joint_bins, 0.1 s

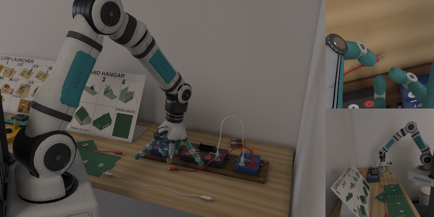R joints -24 22 113 6 49 -50, 476 208 52, -10 4 -99, 34 94 1, 26, tips 0 -21 132, 112 -36 130, 12 17 132, -12 17 132, -113 -37 129. Torso joints 544. Base. Camera 42 -788 617, 36 87 -33, 93 -37 3

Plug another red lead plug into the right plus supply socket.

130 130 125 123 124 143 42 128 128 128 128 128 128 128 128 128 128 128 128 128 128 128 128 128 128 128
